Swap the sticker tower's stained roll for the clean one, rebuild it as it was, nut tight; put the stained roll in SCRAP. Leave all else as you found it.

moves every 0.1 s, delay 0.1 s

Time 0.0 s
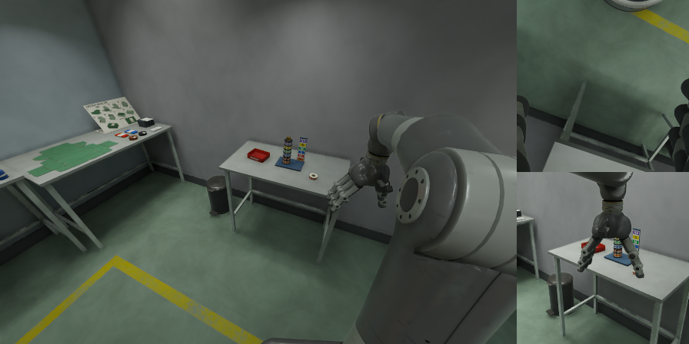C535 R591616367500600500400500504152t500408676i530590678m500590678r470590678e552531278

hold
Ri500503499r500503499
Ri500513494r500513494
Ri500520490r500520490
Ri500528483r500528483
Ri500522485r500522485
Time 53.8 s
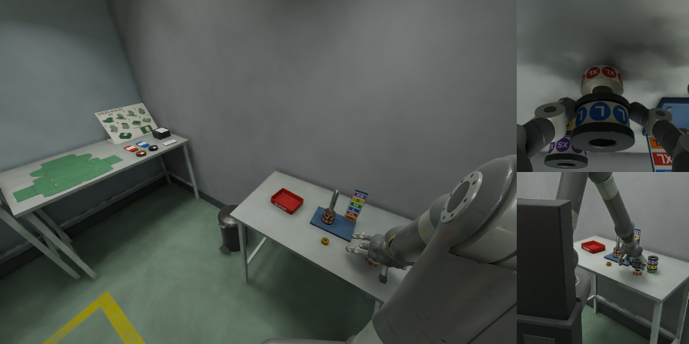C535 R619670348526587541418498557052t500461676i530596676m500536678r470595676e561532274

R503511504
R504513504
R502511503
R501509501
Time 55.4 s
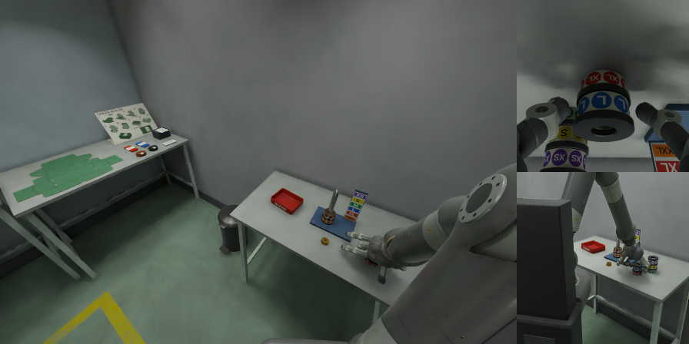C535 R621672350526587542417497556071t500452676i530619661m500546678r470620661e565533274

R500474500i500505496r500505496
R498475501
R491479507500498500500i500501499
R483487515500496500500
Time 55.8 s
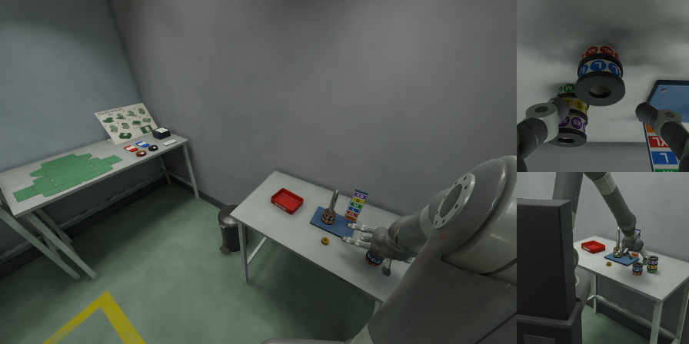C535 R619660351525587542417497555072t500451676i530624657m500546678r470625657e555530270

R474496524500494500500
R466502531500492501500
R462505534500491501500
R461506534500491501500
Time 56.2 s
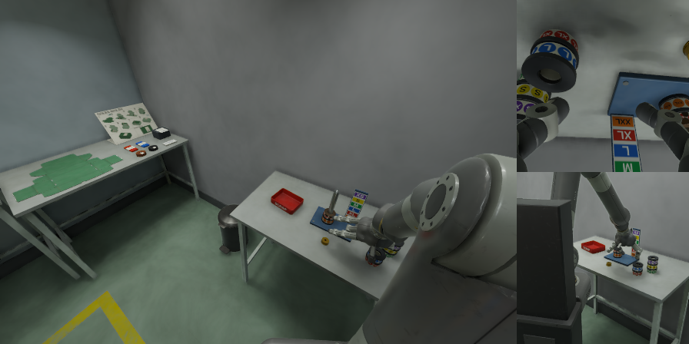C535 R604660364519588544411497545072t500451676i530625657m500546678r470625657e554530274

R460505534501492501500
R462504534501492500500
R468505533500492500500
R477505532500493501500t500505500m500495500
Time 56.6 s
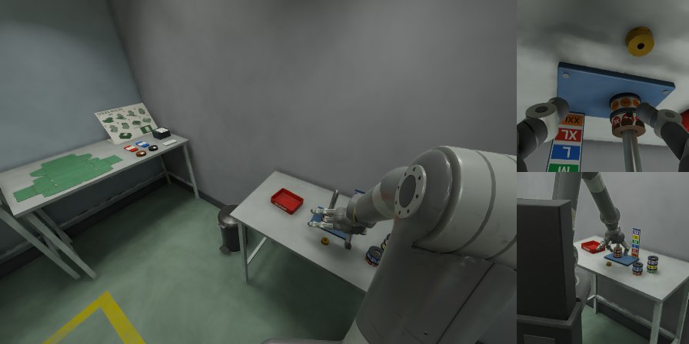C535 R588663379514588546406497534072t500451676i530625657m500546678r470625657e553532282

R489505531501496501500
R500505530t500505500m500495500
R506506529t500505500m500495500
R508506527t500505500m500495500
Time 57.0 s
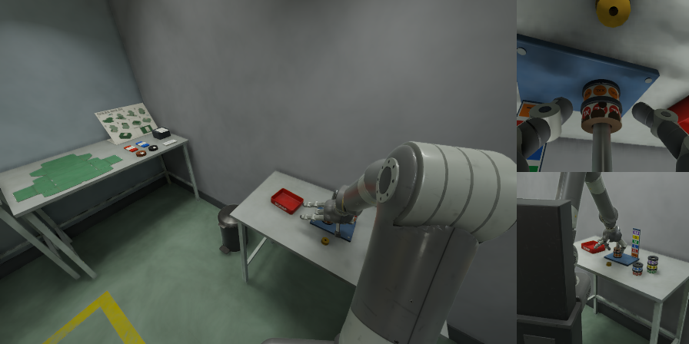C535 R586665393511587547405496531062t500456676i530625657m500541678r470625657e555536293

R508504523t500505500m500495500
R506503517t500505500m500495500
R503501508t500505500m500495500
Rt500505500m500495500
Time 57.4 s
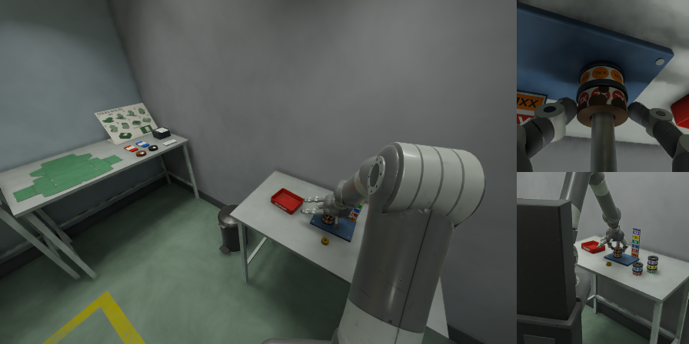C535 R589667400511587547405496531052t500461676i530625657m500536678r470625657e557539299

Rt500501500m500499500
Rt500505499i500497502m500491498r500498501
R500498500t500510497i500493506m500483495r500494505
R500489500t500513497i500493506m500478494r500493506
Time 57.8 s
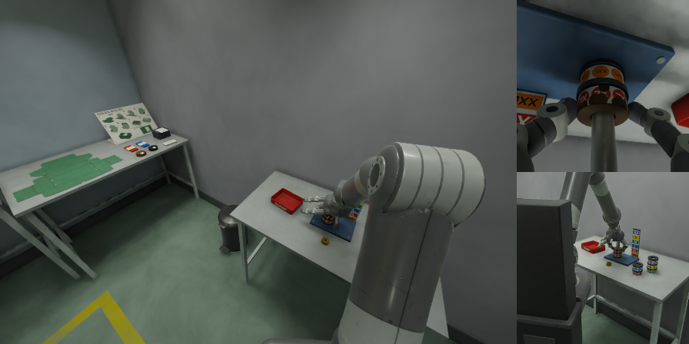C535 R589667400511587547405496531048t500463676i530623658m500534678r470623658e557539299

R500480500t500513497i500492506m500480494r500492506
R499472500t500514497i500492506m500479494r500492506
R500467500i500492506r500492506
R500465500i500492505r500492505
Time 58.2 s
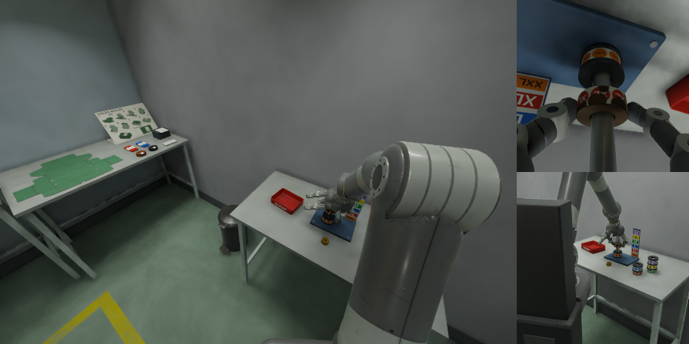C535 R589655400511587548405496531046t500463676i530612667m500533678r470613666e554536292

R500466500i500492505r500492505
R500466500i500492505r500492505
R501466500i500492505r500492505
R500466500i500492504r500492504
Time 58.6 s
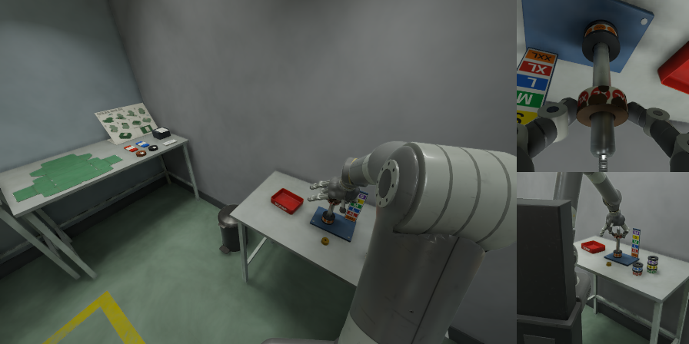C535 R589641400511587548405496531046t500464676i530604672m500533678r470605672e552534287

R500466501
R500466500
R499467501i500497501r500496501
R498468502
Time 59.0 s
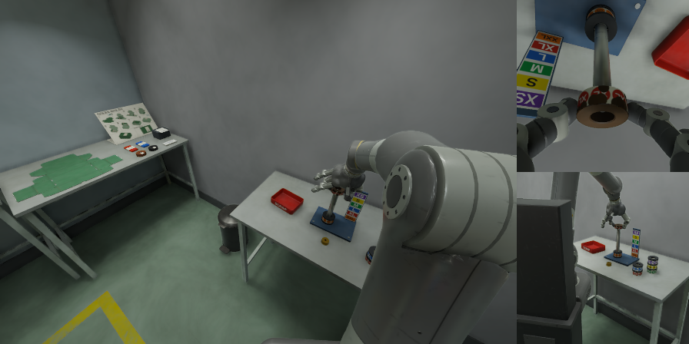C535 R589624400511587548405496531046t500464676i530597675m500533678r470597675e549531280

R494474505499499500500
R488487511
R481502517498498500500
R473513523497497501500
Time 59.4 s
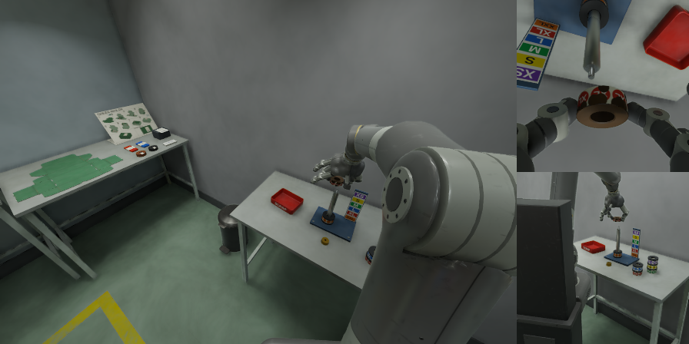C535 R585618404511588547405496530046t500464676i530595676m500533678r470594676e549531280

R468520527497496501500
R466524528498496501500
R466527528498496500500
R467528527497496500500
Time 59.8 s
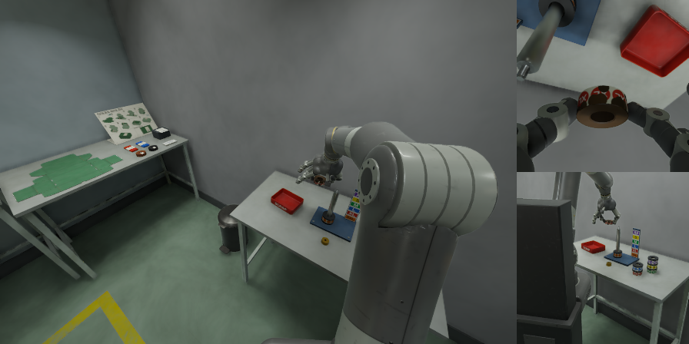C535 R570627415507590543403496524046t500464676i530595676m500533678r470594676e548535291

R468529527497496501500
R470530526498496501500
R470531525498496501500
R470532525497496501500
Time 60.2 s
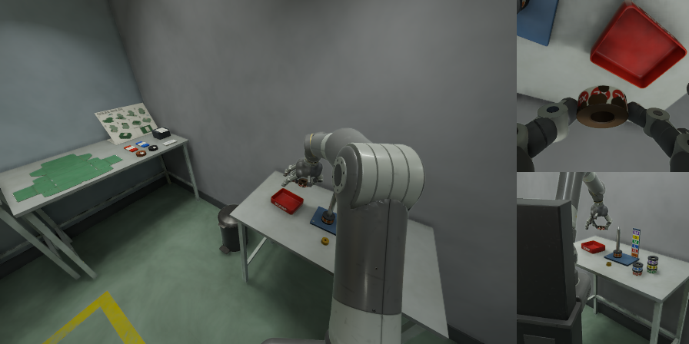C535 R554642429503592538402496518046t500464676i530595676m500533678r470594676e545545310

R471533524497496501500
R474532522498496501500
R477528519498496501500
R483521514
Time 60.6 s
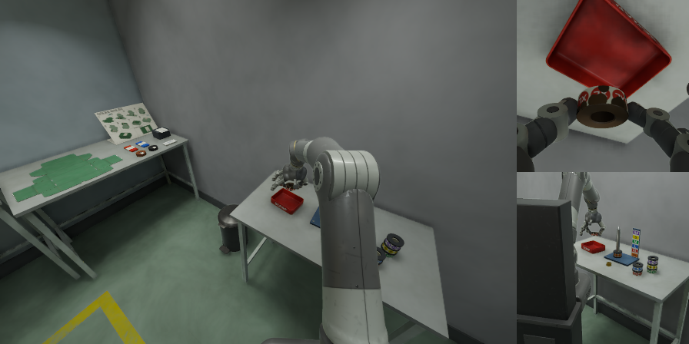C535 R542656439500594533401496512046t500464676i530595676m500533678r470594676e543556323

R489513509500498500500
R496505504500499500500
hold
hold
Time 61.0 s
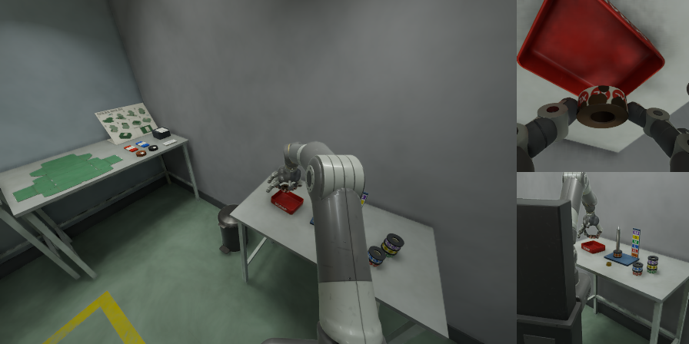C535 R540660441500595533401496511046t500464676i530595676m500533678r470594676e542559326

R500499499
R500501498
R501505494500501500500
R502510490500502500500e496495496
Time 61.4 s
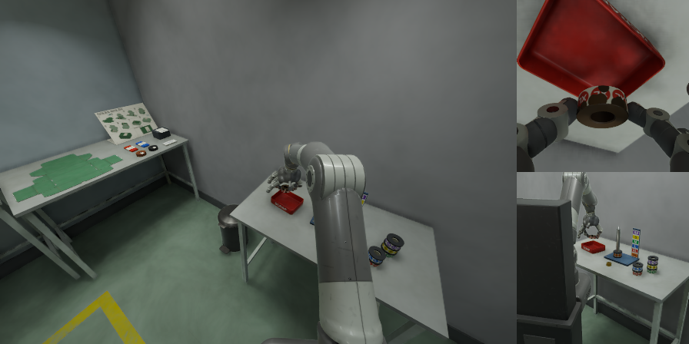C535 R540661440499594533401496511046t500464676i530595676m500533678r470594676e542559326

R501516488e495496497
R501521489500501500500
R501524494500501500500
R500523499
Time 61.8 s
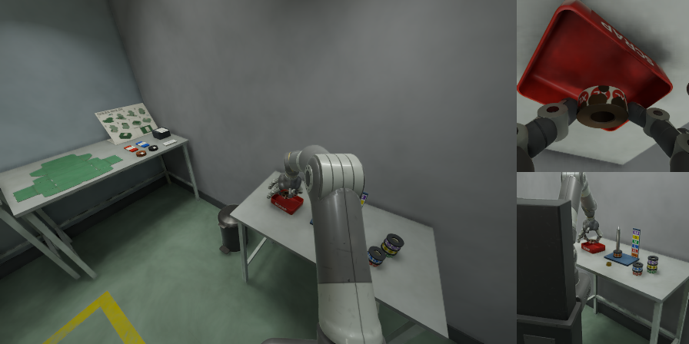C535 R540670436500594533401496513046t500464676i530595676m500533678r470594676e541558326

R500519500
R500513500
R500509499
R500506500t500509498m500486497
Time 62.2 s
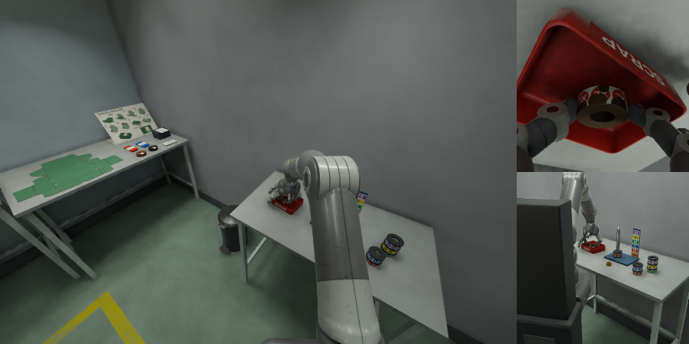C535 R540677436500594533401496513046t500464676i530595676m500533678r470594676e541561328

R500503500t500502500m500497500
R500500500500499500500t500499500m500501500
Rt500497500m500502500
Rt500496500m500503500
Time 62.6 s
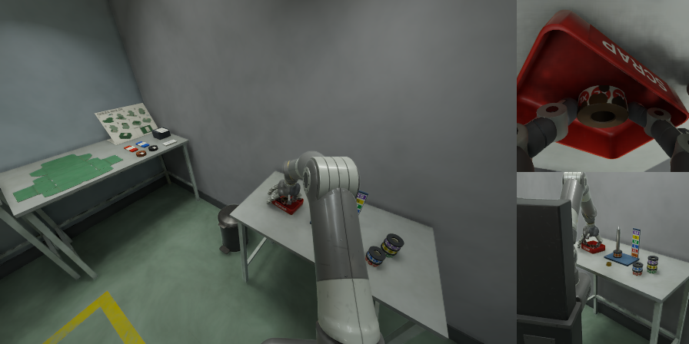C535 R540678436500594533401496513050t500462676i530595676m500535678r470594676e541561329

Rt500495500i500504498m500505500r500504498
Rt500495500i500515492m500506500r500514493
Ri500520488r500522487
R500493500i500519488r500520488
